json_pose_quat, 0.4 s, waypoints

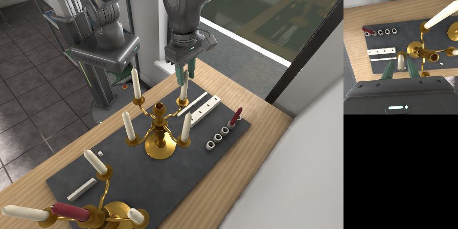R 570 -330 344, 16 -7 -98, -45 -89 -1, 36. Camera 649 -738 742, -16 54 -83, 94 33 4
{"arm": {"position": [0.570, -0.330, 0.344], "rotation": [0.016, 0.969, -0.232, 0.085], "gripper": 0.036}}

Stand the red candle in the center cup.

{"arm": {"position": [0.570, -0.330, 0.366], "rotation": [0.017, 0.969, -0.232, 0.086]}}
